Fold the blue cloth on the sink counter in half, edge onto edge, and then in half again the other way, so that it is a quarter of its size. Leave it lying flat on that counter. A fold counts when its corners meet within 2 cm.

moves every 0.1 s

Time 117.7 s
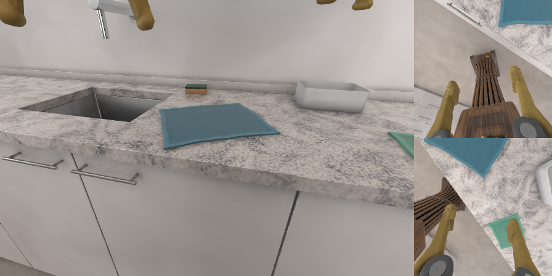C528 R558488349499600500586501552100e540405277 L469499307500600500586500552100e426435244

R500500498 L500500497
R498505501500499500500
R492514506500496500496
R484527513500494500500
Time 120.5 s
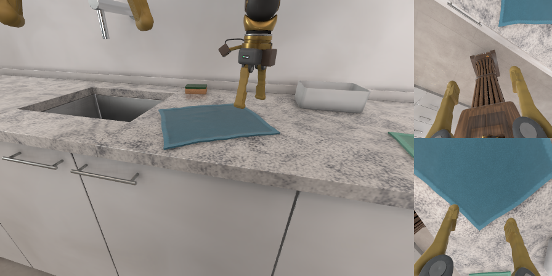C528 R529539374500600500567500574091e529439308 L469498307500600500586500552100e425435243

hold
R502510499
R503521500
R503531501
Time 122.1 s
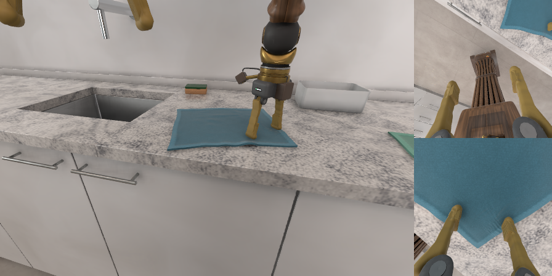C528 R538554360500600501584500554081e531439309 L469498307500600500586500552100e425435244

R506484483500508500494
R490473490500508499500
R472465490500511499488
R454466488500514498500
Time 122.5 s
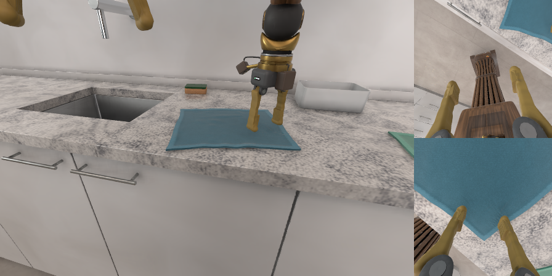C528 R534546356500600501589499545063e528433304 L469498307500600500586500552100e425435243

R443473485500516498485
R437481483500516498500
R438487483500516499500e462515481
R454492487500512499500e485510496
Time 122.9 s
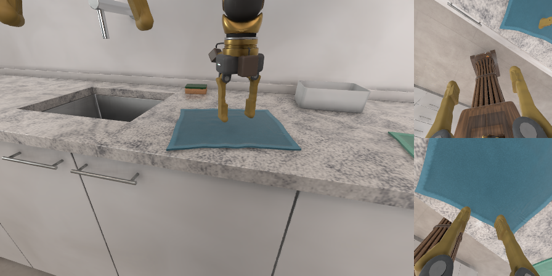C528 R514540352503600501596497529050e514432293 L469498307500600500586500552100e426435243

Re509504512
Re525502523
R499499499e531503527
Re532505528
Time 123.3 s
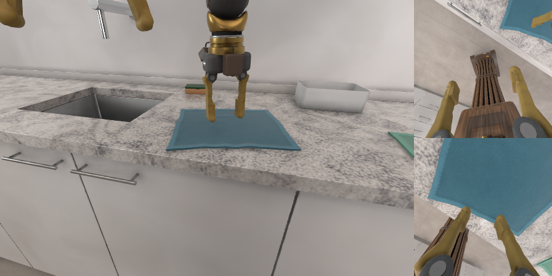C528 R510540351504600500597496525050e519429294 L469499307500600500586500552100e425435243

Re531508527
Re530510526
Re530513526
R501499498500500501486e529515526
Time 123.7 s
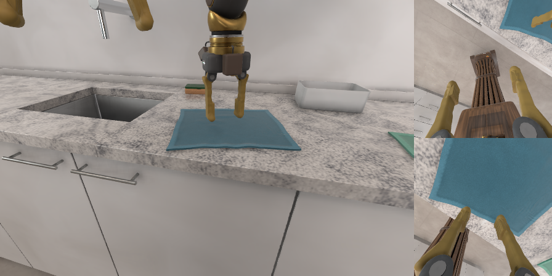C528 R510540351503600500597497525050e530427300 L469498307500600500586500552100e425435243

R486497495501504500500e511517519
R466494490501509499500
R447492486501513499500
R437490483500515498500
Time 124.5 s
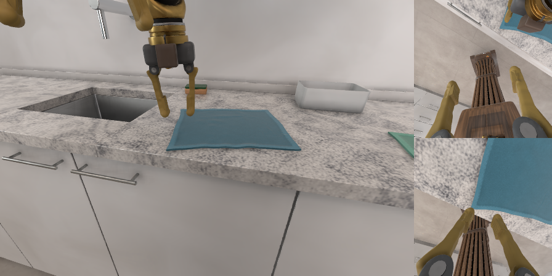C528 R484535345506600500600494500036e519430295 L469498307500600500586500552100e425435244

hold
hold
hold
R501499498
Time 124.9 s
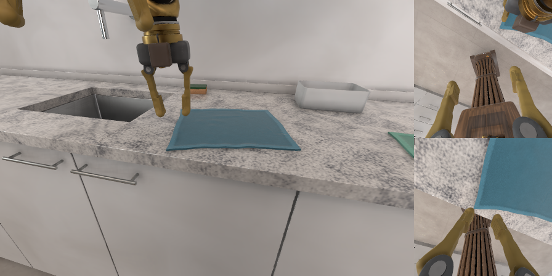C528 R482535344506600500600494498036e517430294 L469498307500600500586500552100e425435243

R500503498
R499514496
R499526495
R498535494500499500500
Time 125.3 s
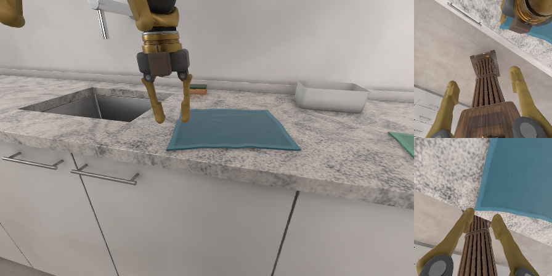C528 R482540344506600500600494498036e516432295 L469498307500600500586500552100e425435244

R498537494
R499534495
R501529496
R501522497
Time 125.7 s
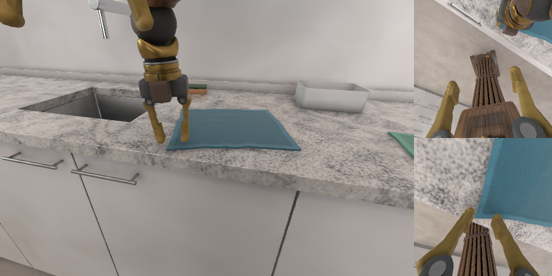C528 R481551343507600500600493499036e513439298 L469498307500600500586500552100e425435243

R502515498500500501491
R503509498
R505503498500500501485
R507501498
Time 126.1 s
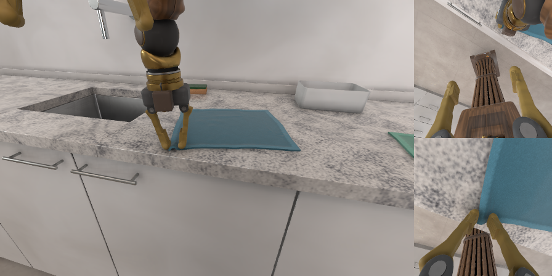C528 R482554343506600500600494499018e513441299 L469498307500600500586500552100e425435243

R507500498500500500491
R508500498
R507500498500500500495
R508499498500500500495
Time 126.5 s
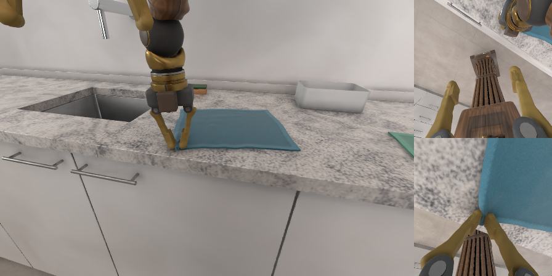C528 R484554343506600500600494499006e513441299 L469498307500600500586500552100e425435243

R507499498
R505498498
R503497498
R502496498
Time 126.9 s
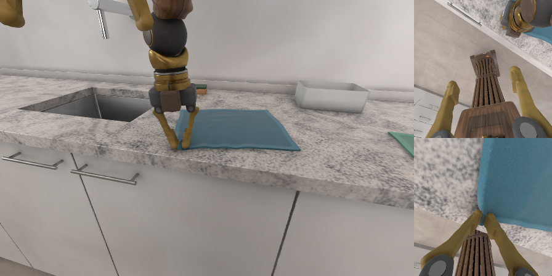C528 R485554343506600500600494499006e514440299 L469498307500600500586500552100e425435243

R503494498
R507488498500500501500
R513481499500500503500
R522471499500499504500
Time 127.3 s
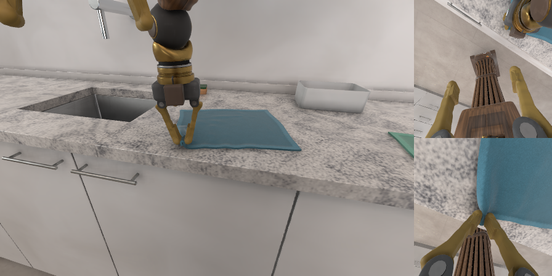C528 R487551343505600500600495499006e516437299 L469498307500600500586500552100e425435243

R531463499500499504500
R538460499500499504500
R543461500500500504500
R546466500500500504500
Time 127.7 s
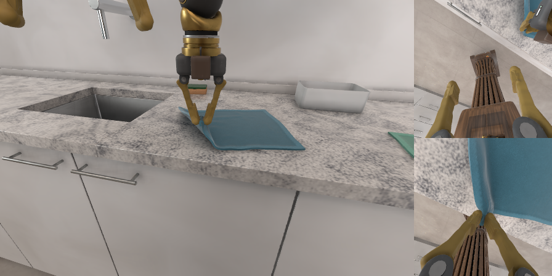C528 R497540343500600500600500500006e528426298 L469498307500600500586500552100e425435244

R549470500500500504500
R551474500500500504500
R552477500500500504500
R551480500500500503500
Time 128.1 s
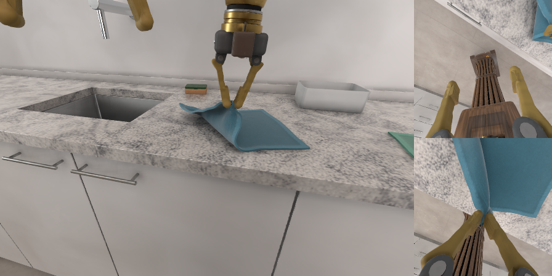C528 R514530344494600500600506500004e543418297 L469498307500600500586500552100e425435244

R544484499500499503500
R530490499
hold
R506497498500500500490
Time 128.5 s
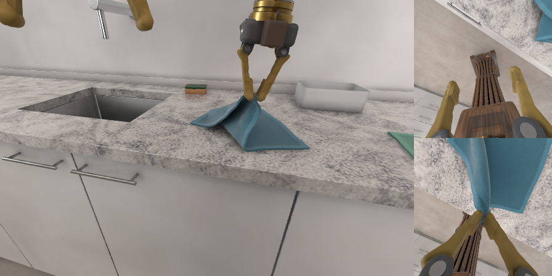C528 R523527344492600500600508501004e554415295 L469498307500600500586500552100e425435244

hold
R501499498
hold
hold
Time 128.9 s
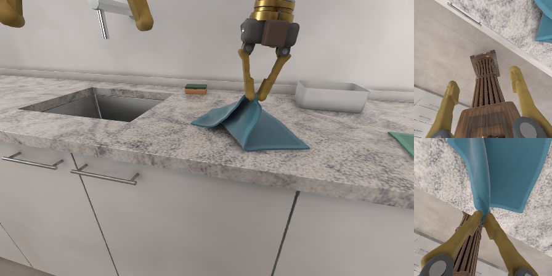C528 R524527344492600500600508500004e554414295 L469498307500600500586500552100e425435244

hold
R513501501500500501500
R527503503500500502500
R541508504
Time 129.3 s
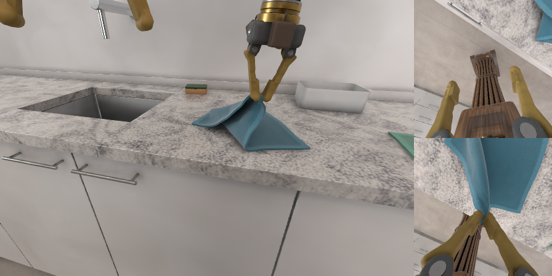C528 R528528345491600500600509501004e557415296 L469498307500600500586500552100e426435244

R547514503500500503500
R545523501
R541531500500500502500
R534539499501500502500
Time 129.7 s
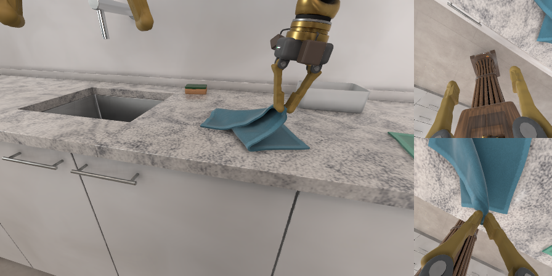C528 R541535346488599500599512501004e568418299 L469498307500600500586500552100e425435244

R529543499501500502500
R522542498501500503500
R517535498500500502514
R513523498500500502500
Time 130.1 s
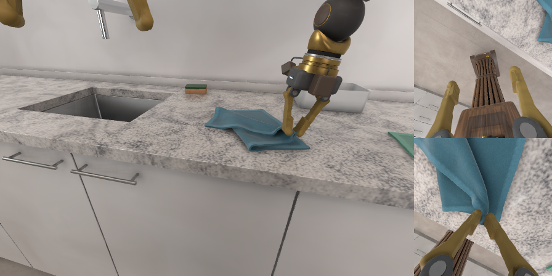C528 R548548346486599500599514501014e574427306 L469498307500600500586500552100e425435243

R511510498500500501526
R511501499
R511495499501500500508e502509505
R510491499
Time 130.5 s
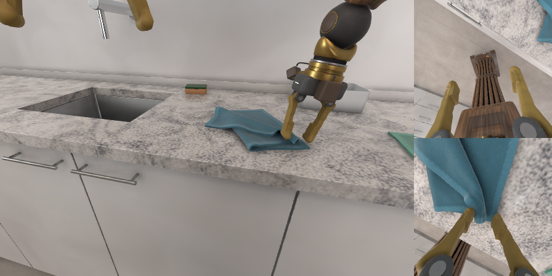C528 R551549346485599500599515501036e577429307 L469498307500600500586500552100e425435244

R507486499501498499500
R498474504501492498500
R488464510501484497500
R474462518502478496500
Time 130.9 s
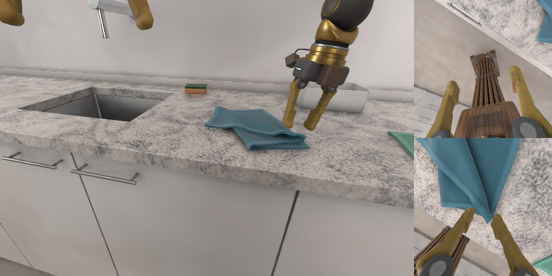C528 R550543347486599500599514507036e578425303 L469498307500600500586500552100e425435243

R465467524503475495500
R458475528503475495500
R455481531503475495500
R453487531502475495500
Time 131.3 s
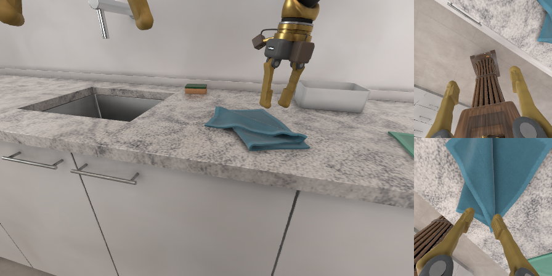C528 R539534356492600500594508534036e569424304 L469498307500600500586500552100e425435243

R453490532503474496500
R452494532503474496500
R452496532503474496500
R452499532503475496500
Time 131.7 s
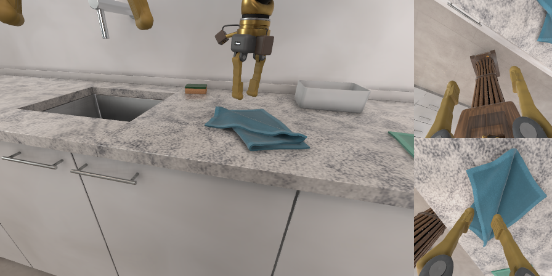C528 R523532367497600500580502559036e558430310 L469498307500600500586500552100e425435243

R454502530503475495500
R460506526503474495500
R468509520503476496500
R481508512503482497500
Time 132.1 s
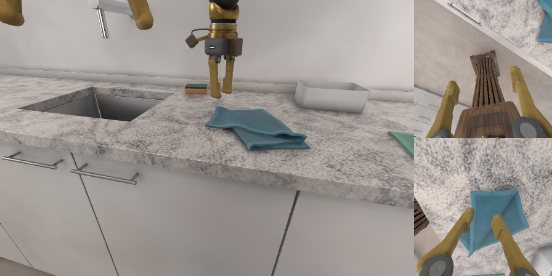C528 R508534377502600503559496581036e546440314 L469498307500600500586500552100e425435243

R491504505502490499500
hold
R501499498
hold
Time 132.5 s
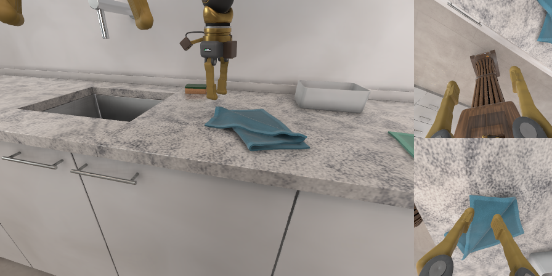C528 R506535378503600504554495584036e543443315 L469498307500600500586500552100e425435243

hold
hold
R499511493501498500500
R496523488501496500500
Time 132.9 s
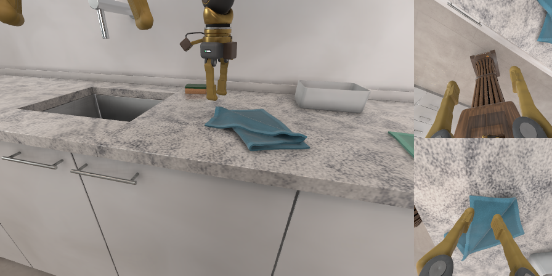C528 R506536378502600504553495585036e544443315 L469498307500600500586500552100e425435243

R494535485500494500500
R493538485500493500500
R496535489
R498530493
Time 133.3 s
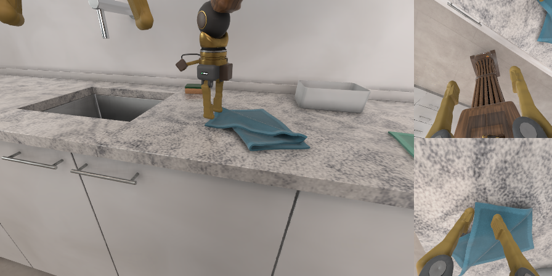C528 R504548374502600504547495588036e541448316 L469498307500600500586500552100e425435243

R501523495
R501516497501500500489
R502509499
R503504501501500500482
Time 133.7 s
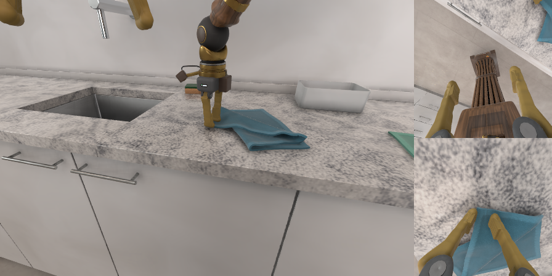C528 R504553374502600504547495588025e540451317 L469498307500600500586500552100e425435243

R504501502
R505500502500500500492
R505499502
R505499502500500499495
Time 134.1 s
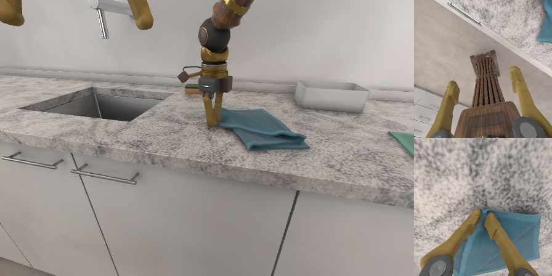C528 R505554376502600504547495588009e540453318 L469498307500600500586500552100e425435243

R505499503500500499495
R504499503
R503498501
R503497499
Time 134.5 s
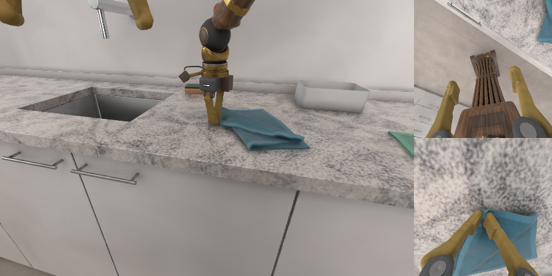C528 R505554377503600504547495588005e540454318 L469498307500600500586500552100e425435243

R502496498
R503494498501501501490
R506489499501507502500
R511482501501513503500
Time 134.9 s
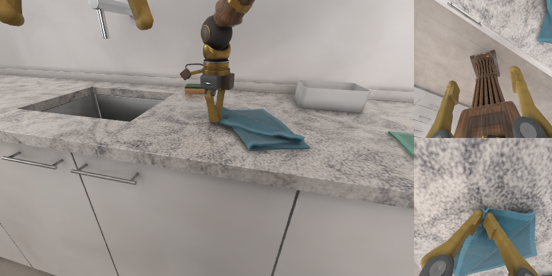C528 R506552377501600504550496586004e541453318 L469498307500600500586500552100e425435243

R519472504501519504500
R528465506501521504500
R535462509501523504500
R541464510500523504500e522500504
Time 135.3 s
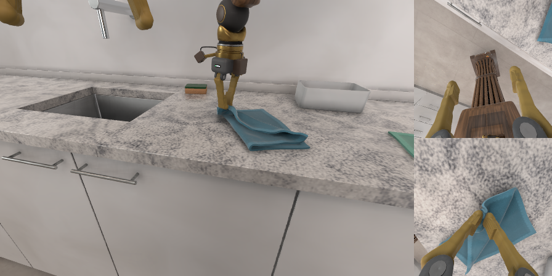C528 R514542380498600505569498573004e547446317 L469498307500600500586500552100e425435243

R545468512500523504500
R548472513500523504500
R548476513501522504500
R544480511501521504500
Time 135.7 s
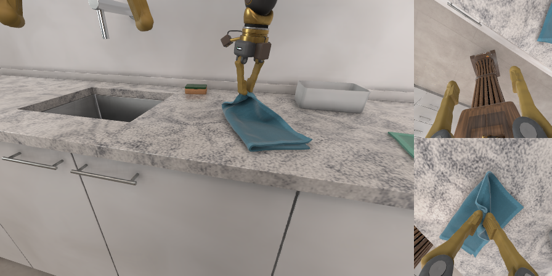C528 R528534385494600506584502554004e558441316 L469499307500600500586500552100e425435243

R531487507501516503500
R518492502
R508497499
hold
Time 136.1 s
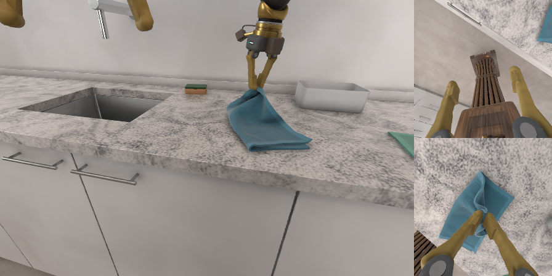C528 R534532387493599507590503544004e563440315 L469499307500600500586500552100e425435243

hold
hold
hold
hold
R500499497
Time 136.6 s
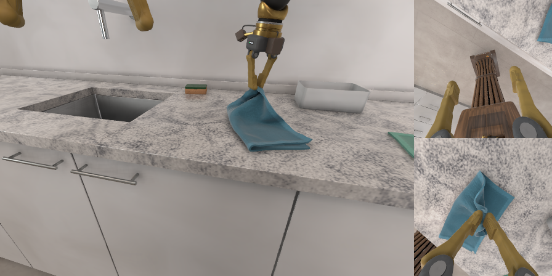C528 R534532387493599507590503544004e563440315 L469499307500600500586500552100e425435243

hold
hold
hold
hold
R508501509500505501500
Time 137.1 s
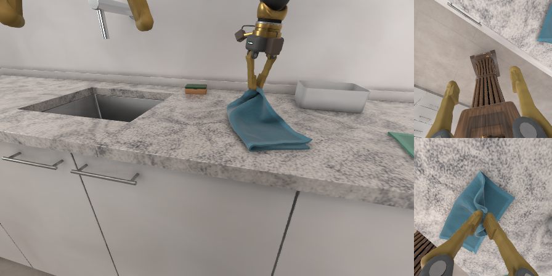C528 R534532387493599507590503544004e563440315 L469498307500600500586500552100e425435243

R514505519500509502500
R522515525500513503500
R525525524501515503500
R525534521502516503500
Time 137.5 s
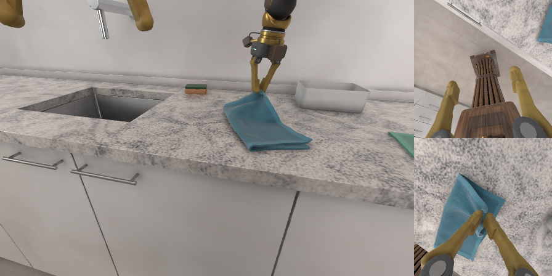C528 R539536394491599508594506534004e564448319 L469499307500600500586500552100e425435243

R520538519503516503500
R514536518505515504500
R510529516507514504516
R509517511507510503500
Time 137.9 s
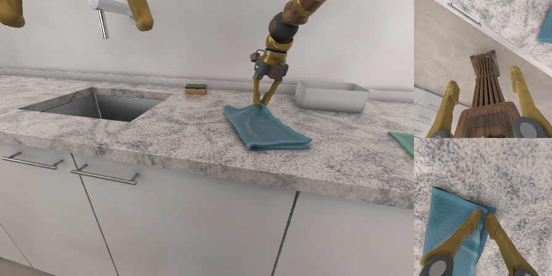C528 R543548402489599513598509518009e563461322 L469499307500600500586500552100e425435243

R512506504505506501525
R516500500504503500500
R521497498
R524497498503501500500
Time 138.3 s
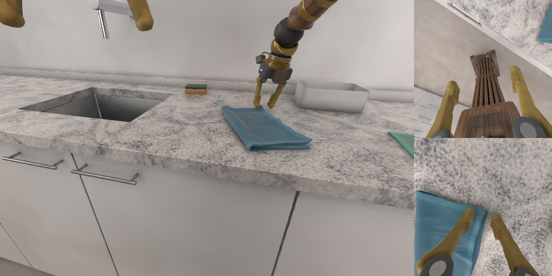C528 R548550405488598518599510513034e565463323 L469498307500600500586500552100e425435243

R525496498
R522493497502500500500
R518487496501499499500
R511478491501493498500
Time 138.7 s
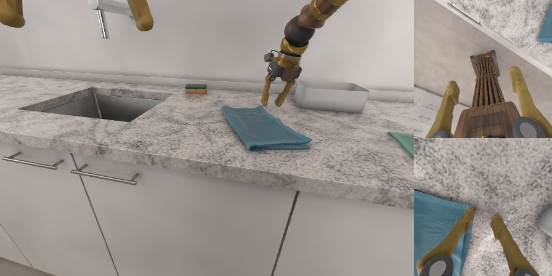C528 R554549405488597520599509514034e569462322 L469499307500600500586500552100e425435243

R504469485501486496503
R498466477501480495500
R495468470500478493500
R493473465500477493500
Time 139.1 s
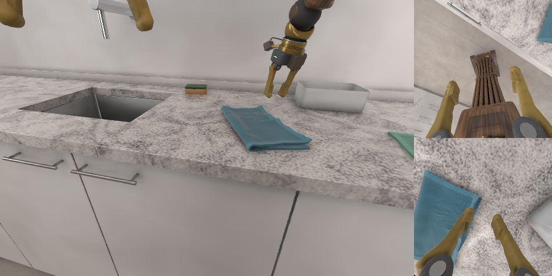C528 R554540401488598518595505531037e573452319 L469499307500600500586500552100e425435244

R492477462500477493503
R491480460500476494500
R490483459500476494500
R490485458500476494500e496485493
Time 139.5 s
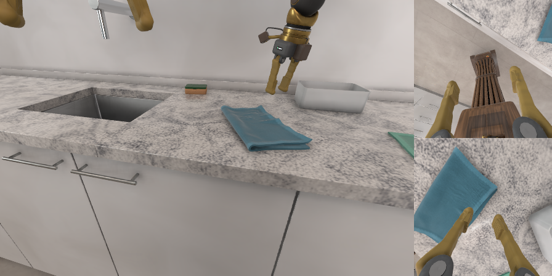C528 R550533388491598516582498557040e575440314 L469499307500600500586500552100e425435244

R490487458500477494503e494487494
R490489458499477494500e493488494
R490490458499477493500e491488495
R489491457500477493500e489489496
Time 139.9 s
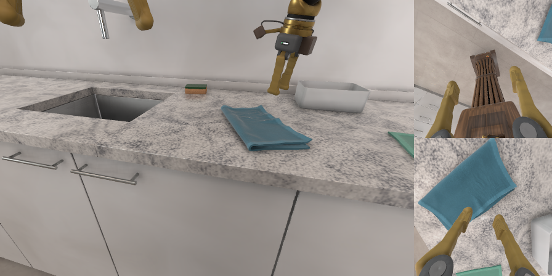C528 R547530375494599514565494576043e577431308 L469498307500600500586500552100e425435244

R489492457500477494500e488490496
R489494457500477494500e487491496
R490495457499477494500
R490497457500476494500
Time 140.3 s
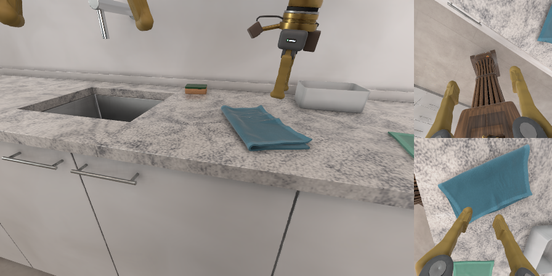C528 R543529362497599513543490590043e577424302 L469498307500600500586500552100e425435244

R490499458500476494500
R491503463500476494500
R493505470499478494500
R496505481499484496500
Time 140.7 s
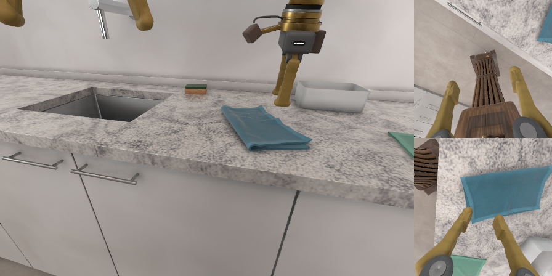C528 R540530351501599512518488598043e574419299 L469498307500600500586500552100e425435244

hold
hold
R501499497
hold
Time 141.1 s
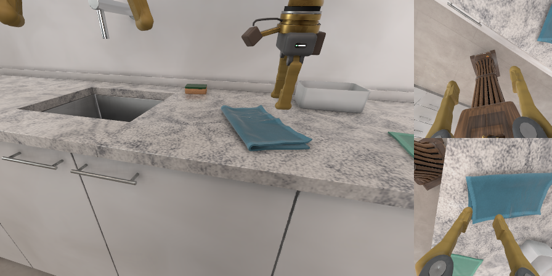C528 R539530350501599512513488598043e573419299 L469498307500600500586500552100e425435243

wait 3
R502499498
hold
hold
R504501498500507500500
R507503498499515501497
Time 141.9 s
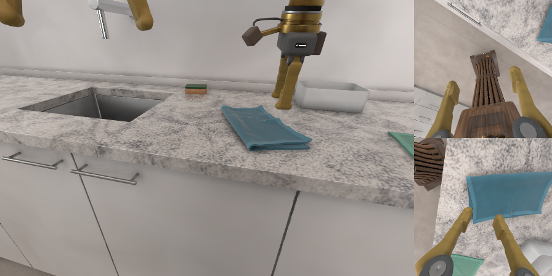C528 R540530350501599511517489598043e573419299 L469498307500600500586500552100e425435243

R511506498498522502500
R513508498498524502500
R516509498498525502500
R516509498498525502497
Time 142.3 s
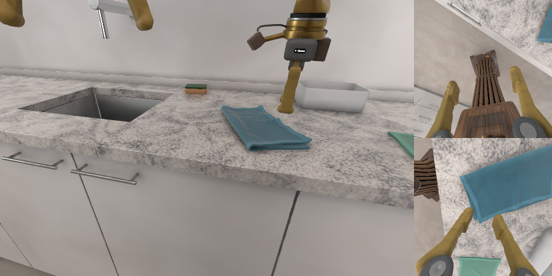C528 R543533350501600509538491592040e572419299 L469498307500600500586500552100e425435243

R517508498498525502500
R516508498498525502500
R517508498498525502500
R516509498498525502497
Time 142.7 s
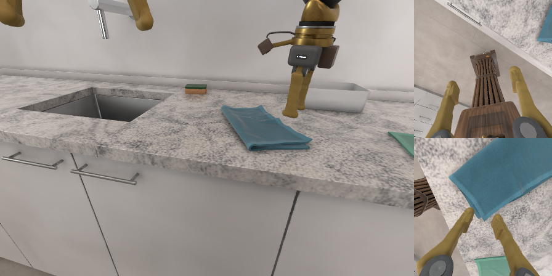C528 R547536350501600506562495578037e572420300 L469498307500600500586500552100e425435243

R517509498498525502500
R516509498498524502500
R516509498497524502500
R515510498497525502500
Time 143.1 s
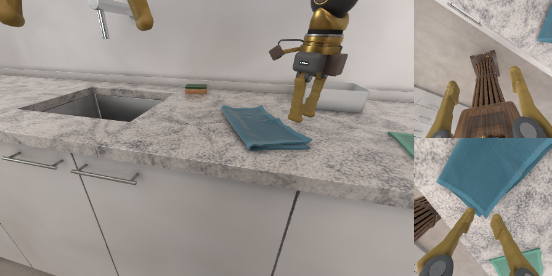C528 R553539349499600503583499556034e573422302 L469498307500600500586500552100e425435243

R514511498498525502500
R513512498498525502500
R511513498498525502500
R509515498498524502500
